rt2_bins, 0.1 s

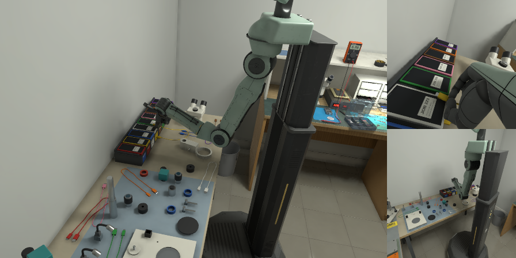R 501 -374 848, 28 -14 -95, -42 -91 1, 0, tips 23 45 129, 25 63 131, 8 54 76, -13 52 68. Base. Camera 472 1134 1745, -10 -85 -52, -99 8 6

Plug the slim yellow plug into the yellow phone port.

0 128 142 128 128 129 131 255 128 128 128 128 128 128 128 128 128 128 128 128 128 128 128
